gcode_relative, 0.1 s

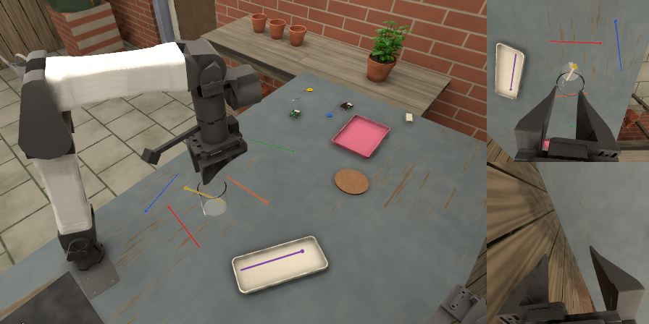R 398 -296 940, -1 1 -100, 1 100 1, 75. L 338 215 977, 1 -3 -100, 17 99 -2, 40. Camera 155 -178 1452, 42 55 -72, 78 -63 -3

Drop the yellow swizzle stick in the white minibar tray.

T2 G91 G1 X-1.4 Y0.6 Z-2.0 A0.2 B0.2 C0.1 S39.5
